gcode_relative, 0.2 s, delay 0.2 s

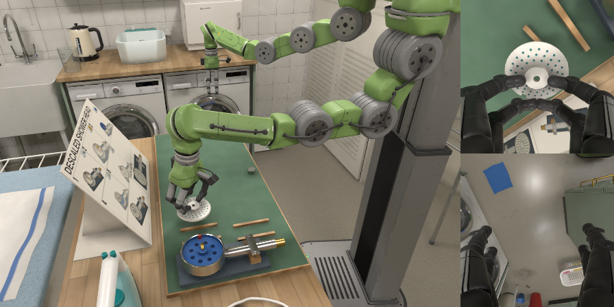R 580 -563 86, 0 0 -100, 0 100 0, 126, tips 18 -74 147, 18 74 147, -18 74 147, -18 -74 147. L 635 297 68, 8 -6 -99, 58 82 0, 27, tips 18 20 131, 18 -23 131, -18 -6 130, -18 6 130. Base. Camera 524 994 653, -1 -85 -53, -100 3 -2

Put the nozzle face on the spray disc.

T1 G91 G1 X-0.1 Y0.3 Z0.2
T2 G91 G1 X-8.2 Y36.1 Z15.4 A-0.2 B-0.1 C-3.7 S12.0
T2 M100 (index) 0.0 1.4 -1.0
T2 M100 (middle) 0.0 1.1 -1.1
T2 M100 (ring) 0.0 -1.1 -1.1
